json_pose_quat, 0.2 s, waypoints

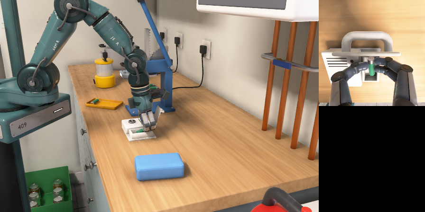R 477 167 937, 9 10 -99, 72 -69 0, 9, tips 0 -13 108, 10 11 109, -10 10 109. Camera 913 -640 1345, -41 85 -34, 90 44 0
{"arm": {"position": [0.477, 0.167, 0.937], "rotation": [0.030, -0.918, -0.390, -0.063], "gripper": 0.009, "thumb": [0.000, -0.013, 0.108], "index": [0.010, 0.011, 0.109], "middle": [-0.010, 0.010, 0.109]}}

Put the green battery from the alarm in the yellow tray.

{"arm": {"rotation": [0.030, -0.918, -0.390, -0.064], "gripper": 0.000, "thumb": [0.000, -0.008, 0.105], "index": [0.010, 0.007, 0.107], "middle": [-0.010, 0.007, 0.108]}}
